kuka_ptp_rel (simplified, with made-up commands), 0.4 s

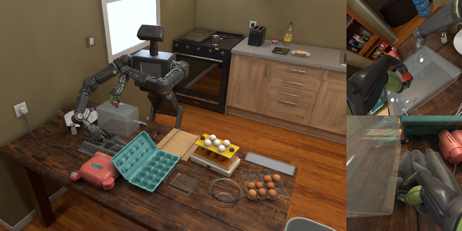R joints 67 36 -92 51 130 -74 -52, 474 -212 790, -56 13 -82, 40 91 -13, 3, tips 19 31 126, 26 50 126, 4 48 124, -11 43 56, -22 42 51. L joints 90 -1 -83 107 54 -96 85, 391 -133 1024, 2 1 -100, -95 30 -2, 24, tips 15 -27 124, 23 -65 125, 6 -66 125, -10 -43 56, -22 -42 51. Torso joints 420. Base. Camera 1808 750 1910, -81 -27 -52, -32 95 1

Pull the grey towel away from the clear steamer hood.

R: PTP_REL {A1 0.03, A2 0.92, A3 -0.01, A4 1.43, A5 -0.34, A6 1.38, A7 1.04}
R: GRIP(0.0)
L: PTP_REL {A1 -0.13, A2 0.13, A3 -0.11, A4 0.33, A5 -0.12, A6 -0.05, A7 0.19}
L: GRIP(9.2)
